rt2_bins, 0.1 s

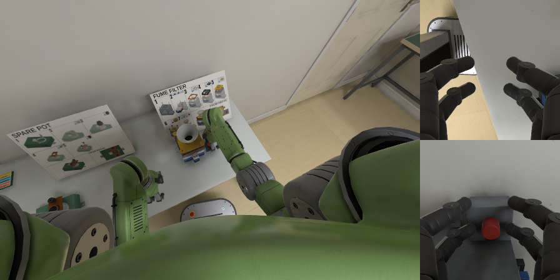R 466 -84 57, 0 1 -100, -96 -27 0, 42, tips 19 -29 147, 18 29 147, -18 27 145, -18 -27 146. L 238 189 184, 0 0 -100, 100 2 0, 37, tips 19 26 147, 18 -26 146, -18 -26 147, -18 26 147. Base. Camera 93 -10 858, 44 -7 -89, -17 -99 0

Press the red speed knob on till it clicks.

0 128 128 130 128 128 128 170 128 128 128 128 128 128 128 128 128 128 128 128 128 128 128 128 128 128 182 128 128 128 128 128 128 128 128 128 128 128 128 128 128 128
